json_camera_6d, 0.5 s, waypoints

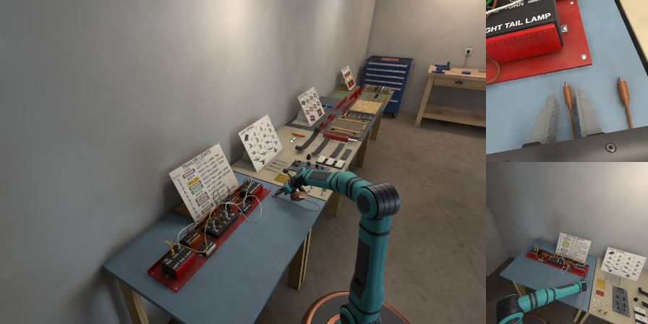R 207 183 1692, -59 46 66, 50 -43 75, 23. Base. Camera 1859, -1 -87 -49
{"arm": {"position": [0.207, 0.183, 1.692], "rotation": [-0.633, -0.774, -0.022, 0.501, -0.432, 0.750], "gripper": 0.023}, "base": [0.000, 0.000, 0.000]}

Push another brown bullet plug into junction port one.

{"arm": {"position": [0.194, 0.202, 1.712], "rotation": [-0.632, -0.774, -0.023, 0.501, -0.431, 0.750], "gripper": 0.023}, "base": [0.000, 0.000, 0.000]}
